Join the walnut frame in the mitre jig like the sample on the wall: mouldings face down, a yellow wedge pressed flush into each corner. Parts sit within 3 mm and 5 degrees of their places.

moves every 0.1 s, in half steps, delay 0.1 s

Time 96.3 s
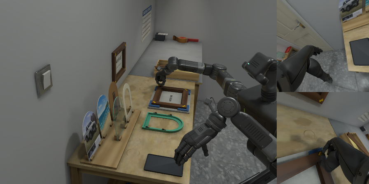C525 R545688677500600500448500585000t518534606i519555608m507544566r490542559l478541553e637650654 L553650438500600500596500527096t515512623i521394624m504394625r487393622l472396602e630634395

R502502500
R502502500
R502504498
R502504498
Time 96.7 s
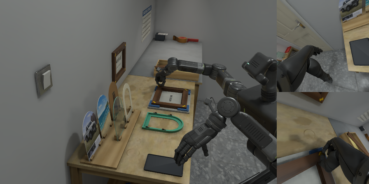C525 R545689677500600500448500586000t518534606i519555608m507544566r490542559l478541553e637650654 L553650438500600500596500527096t515512623i521394624m504394625r487393622l472396602e630634395

R502504498
R504506500
R502506500t501504498i500496498
hold
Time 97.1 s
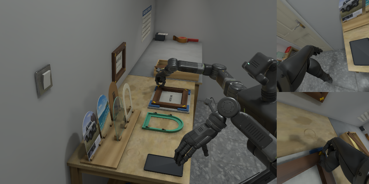C525 R545690677500600500448500585000t518535606i519555608m507544566r490542559l478541553e637650654 L553650438500600500596500527096t515512623i521394624m504394625r487393622l472396602e630634395

Rt501505498i501495498m500501499r500500499l501500499
Rt501506498i501494498m500501498r499501498
Rt501506497i501494497l500501498
R504500498t501507497i501493497m500500498
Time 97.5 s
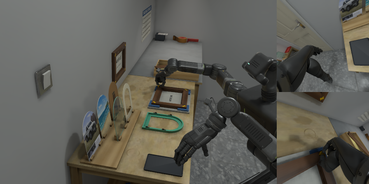C525 R545690677500600500448500585000t518535606i519555608m507545565r490542557l479541552e637650654 L553650438500600500596500527096t515512623i521394624m504394625r487393622l472396602e630634395

R504498498500500498500r500500499
R504496500
R504496500
R506498500
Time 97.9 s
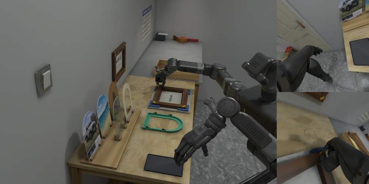C525 R545690677501600500448501585000t518534606i519555609m507545563r490543556l478542551e637650654 L553650438500600500596500527096t515512623i521394624m504394625r487393622l472396602e630634395

R504500500t501505498i501495497
R504502500t501503499i501497498m500500501l501500501
R502500498m500500502r500500502l501499502
Rr500499502
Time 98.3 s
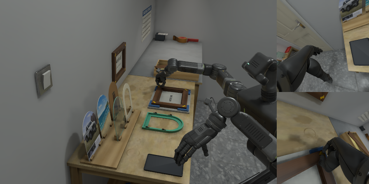C525 R545691677501600500448501585000t518534607i519555608m507545564r490543556l478542551e637650654 L553650438500600500596500527096t515512623i521394624m504394625r487393622l472396602e630634395

Ri500497498m500500502r500499502
hold
Rt500503499i500498499
Rt500501500i500499500
